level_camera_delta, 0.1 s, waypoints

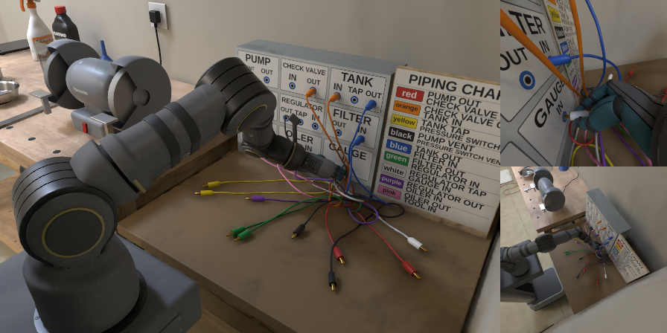R 209 489 795, 66 55 52, 61 2 -79, 1, tips 8 29 104, 16 48 105, 6 38 52. Base. Camera 550, 0 51 86, 100 1 0

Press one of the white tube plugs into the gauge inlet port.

R503500504500500500499t507522492i501481491m500499501 B500499500
